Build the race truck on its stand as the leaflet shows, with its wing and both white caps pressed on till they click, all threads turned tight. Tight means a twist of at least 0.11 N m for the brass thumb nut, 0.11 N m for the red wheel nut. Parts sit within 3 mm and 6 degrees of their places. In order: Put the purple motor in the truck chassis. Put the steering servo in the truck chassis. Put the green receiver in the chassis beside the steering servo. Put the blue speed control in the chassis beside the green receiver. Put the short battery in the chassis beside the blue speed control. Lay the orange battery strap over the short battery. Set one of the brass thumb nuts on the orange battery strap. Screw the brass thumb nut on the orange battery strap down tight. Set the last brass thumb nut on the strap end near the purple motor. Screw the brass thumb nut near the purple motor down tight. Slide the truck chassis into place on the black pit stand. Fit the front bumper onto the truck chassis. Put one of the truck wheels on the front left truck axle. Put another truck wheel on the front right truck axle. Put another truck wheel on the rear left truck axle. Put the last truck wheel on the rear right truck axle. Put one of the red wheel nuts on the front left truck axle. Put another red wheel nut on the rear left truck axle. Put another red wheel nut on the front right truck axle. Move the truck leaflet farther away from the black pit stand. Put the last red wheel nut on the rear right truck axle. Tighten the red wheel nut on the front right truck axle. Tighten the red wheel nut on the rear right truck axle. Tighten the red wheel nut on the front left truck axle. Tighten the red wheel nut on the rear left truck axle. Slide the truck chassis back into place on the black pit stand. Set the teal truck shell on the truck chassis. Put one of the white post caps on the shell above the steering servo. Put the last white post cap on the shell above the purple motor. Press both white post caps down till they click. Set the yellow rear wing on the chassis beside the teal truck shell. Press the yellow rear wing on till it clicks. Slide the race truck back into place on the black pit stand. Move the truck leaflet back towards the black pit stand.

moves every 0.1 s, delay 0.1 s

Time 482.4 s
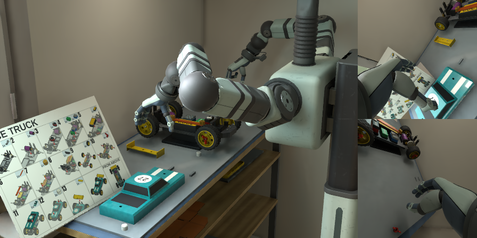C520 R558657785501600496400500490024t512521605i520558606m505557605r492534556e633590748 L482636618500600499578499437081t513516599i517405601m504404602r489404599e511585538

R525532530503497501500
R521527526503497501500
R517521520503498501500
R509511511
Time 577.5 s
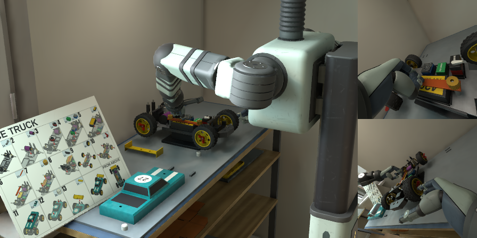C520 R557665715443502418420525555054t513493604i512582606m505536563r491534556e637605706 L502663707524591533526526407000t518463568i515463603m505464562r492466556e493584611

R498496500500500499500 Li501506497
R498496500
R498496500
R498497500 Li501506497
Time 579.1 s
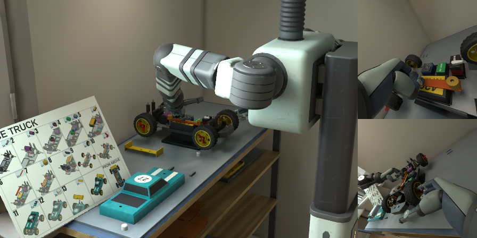C520 R555662716443503418421525555054t513493604i512583606m505536563r491534556e636603708 L502663706525591533526526407000t518463568i515465602m505464562r492466556e493584611

Li501505498
Li501504498
R499500499500501501500 Li501505497
R497500500
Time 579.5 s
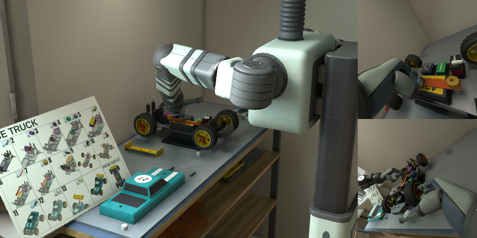C520 R555662716443502418421525556054t513493604i512583606m505536563r491534556e636604707 L501663706524591532526526407000t518463568i516465602m505464562r492466556e493584611

R496501501 Li501506497
R495500502i500504499
Ri501506498 Li502508497
R497500499i501509498 Li503509496
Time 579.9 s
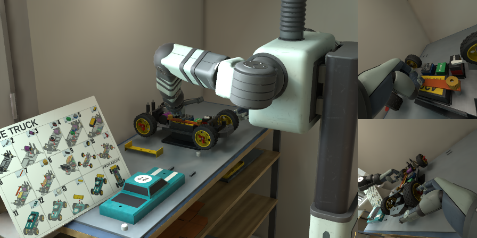C520 R554663717443502418421525556052t513493604i512579607m505536563r491534556e636605707 L502663706524591532526526407000t518463568i515465602m505464562r492466556e493584611

Ri501510497 Li503509495
Ri500512496
Ri500513496 Li503508496
R497500500i500514496 Li502505497
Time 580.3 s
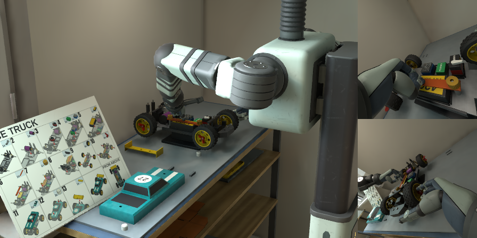C520 R554663717443502418421525556052t513493604i513580606m505536563r491534556e636605707 L502663706524591532526526407000t518463568i516468601m505464562r492466556e493584611

R496501501i500514495
R495502501i499515495 Li502506497
R495502501i499517494 Li501505498
R495502501i499520493
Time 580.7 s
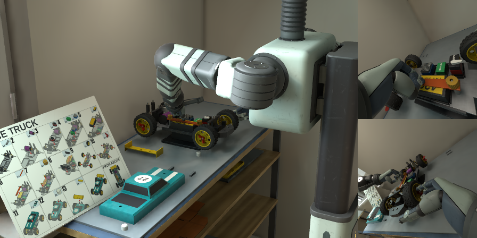C520 R553663717443502418421524556051t513493604i514577607m505536563r491534556e636606707 L502663706524592532526526407000t518463568i516467602m505464562r492466556e493584611

Ri498522492
Ri498523491 Li501504497
Ri498524490 Li501504497
Ri497525489 Li500503498
R498500499i497526488 Li500502498
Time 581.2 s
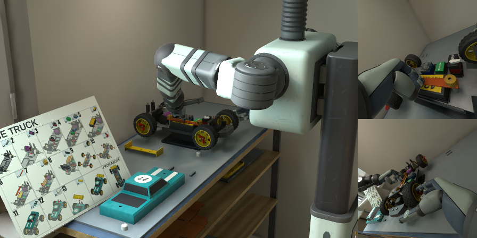C520 R553663717443502418421524556052t513493604i514578607m505536563r491534556e636607707 L502663705524592532526526407000t518464568i515466602m505464562r492466556e493584610

R501498498i497527487
R503498497i497527487 Li500501499
R504499497i497524487 Li499501500
R506500503 Li499500500
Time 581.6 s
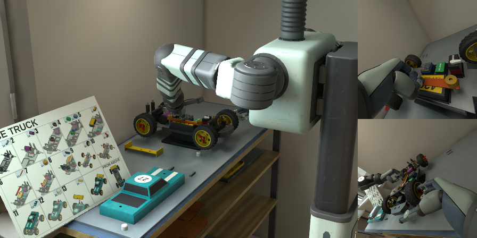C520 R555662716443502418420524556057t513493604i513588604m505536563r491534556e637604707 L502663706524591532526526407000t518463568i515465602m505464562r492466556e493584611

R507501512 Li500502499
R508502517i498514491 L501504496
R507501517i499506496 L501494496
R505499509i502489506 L501483497i500503499
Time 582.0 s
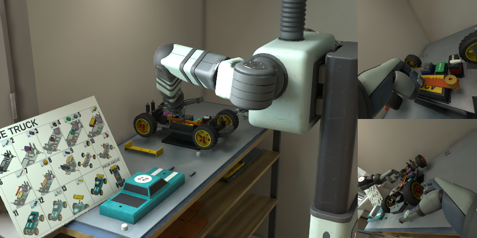C520 R558663720443502418421525556063t513493604i510602597m505536563r491534556e637605707 L502663706524592531525525406000t518463568i515464602m505464562r492466556e493582610

R504498501500500500500i502486507 L501474497i500501500
Ri502489505 L501479496i499497502
Li499496502
Ri500497501 Li499497501
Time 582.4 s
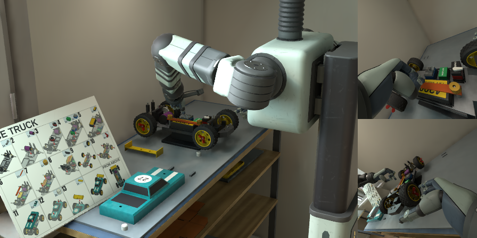C520 R559662722443502418421525556056t513493604i513587604m505536563r491534556e637605706 L502655705524592530525524406000t518463568i515464603m505464562r492466556e492576609

Li500497501
Li500499500
hold
hold
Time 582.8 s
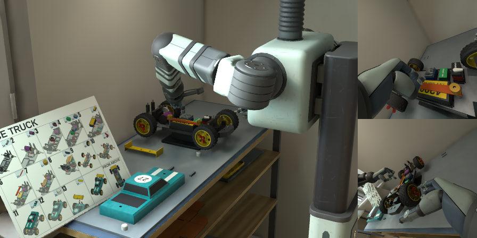C520 R559663722443502418421525556055t513493604i513586605m505536563r491534556e637606706 L502656705525592530525524406000t518463568i515462604m505464562r492466556e492576609

R501498497
hold
hold
hold
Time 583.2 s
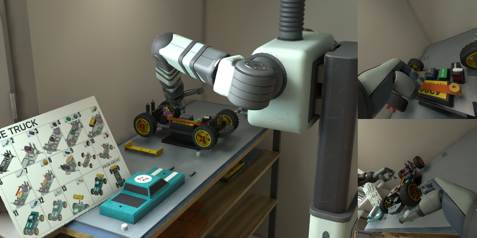C520 R559662722443502418421525556055t513493604i513586605m505536563r491534556e637605706 L502655705525592530525524406000t518463568i515463604m505464562r492466556e492576609

R496488501500500499500
R491477504500501499500 L500498499
R485473507500501498500
R482474508499502498500 L500498498
